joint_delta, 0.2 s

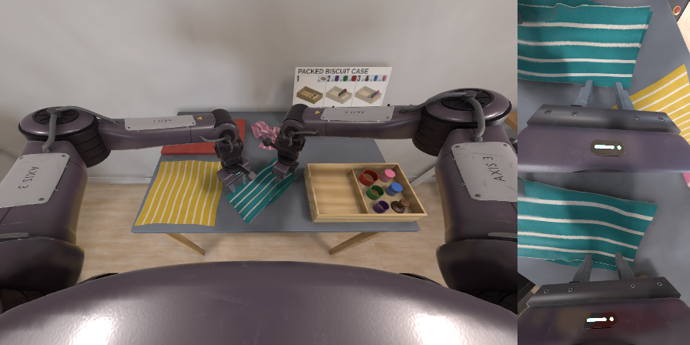R joints 92 24 -114 89 -65 2 98, 502 -92 44, 3 4 -100, 84 -54 0, 42. L joints 86 26 -104 93 -73 -2 20, 461 81 44, -4 -4 -100, -69 72 0, 41. Torso joints 735. Base. Head 0 56. Camera 128 0 633, 55 0 -83, 0 -100 0

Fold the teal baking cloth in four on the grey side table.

R490534514565495459590500 L510470487456511528484500 B500500500
